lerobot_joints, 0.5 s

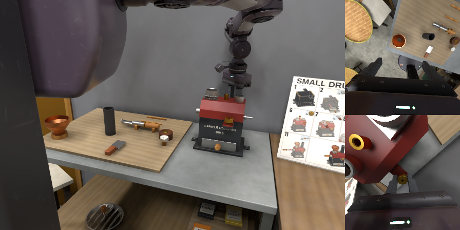R joints 86 44 -103 47 -75 8 149, 588 -445 147, 2 -1 -100, 82 57 1, 26. L joints 138 40 -129 110 -73 31 152, 463 210 352, 0 0 -100, 0 -100 0, 110. Torso joints 839. Base. Camera -337 -254 439, 93 5 -36, 6 -100 2
{"right_j1.pos": 85.6, "right_j2.pos": 44.2, "right_j3.pos": -102.6, "right_j4.pos": 46.6, "right_j5.pos": -75.2, "right_j6.pos": 7.8, "right_j7.pos": 149.2, "right_grip.pos": 24, "left_j1.pos": 137.8, "left_j2.pos": 40.0, "left_j3.pos": -129.5, "left_j4.pos": 109.8, "left_j5.pos": -73.1, "left_j6.pos": 30.8, "left_j7.pos": 151.9, "left_grip.pos": 100, "t1.pos": 838.6, "forward.pos": 0.0, "left.pos": 0.0, "turn_left.pos": 0.0}

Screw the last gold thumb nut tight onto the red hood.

{"right_j1.pos": 88.4, "right_j2.pos": 43.7, "right_j3.pos": -109.9, "right_j4.pos": 47.6, "right_j5.pos": -72.9, "right_j6.pos": 13.3, "right_j7.pos": 113.7, "right_grip.pos": 37, "left_j1.pos": 137.8, "left_j2.pos": 39.9, "left_j3.pos": -129.5, "left_j4.pos": 109.5, "left_j5.pos": -73.2, "left_j6.pos": 30.9, "left_j7.pos": 151.8, "left_grip.pos": 100, "t1.pos": 837.6, "forward.pos": 0.0, "left.pos": 0.0, "turn_left.pos": 0.0}
